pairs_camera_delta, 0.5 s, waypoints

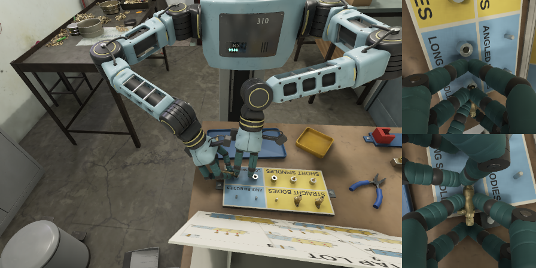R 63 113 625, 54 69 47, -28 68 -68, 5, tips 18 -10 130, 19 10 131, -19 3 129, -19 -6 129. L 121 103 607, -4 90 44, -26 42 -87, 0, tips 19 5 131, 19 -8 130, -19 -6 130, -19 8 130. Base. Camera 567, -6 -67 -74

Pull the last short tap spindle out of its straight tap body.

R: position x=+1 y=+2 z=+3 rotation rx=+0.7 ry=+0.5 rz=-0.5 grip=-5 thumb thumb_x=+0 thumb_y=+21 thumb_z=-11 index index_x=+0 index_y=-37 index_z=-27 middle middle_x=+0 middle_y=-30 middle_z=-23 ring ring_x=+0 ring_y=+30 ring_z=-22 | L: position x=+2 y=+10 z=+14 rotation rx=+0.2 ry=-0.3 rz=-0.6 thumb thumb_x=+0 thumb_y=-3 thumb_z=-1 index index_x=+0 index_y=+3 index_z=-2 middle middle_x=+0 middle_y=+5 middle_z=-1 ring ring_x=+0 ring_y=-5 ring_z=-1 | base forward=+0 left=+0 turn_left=+0.0
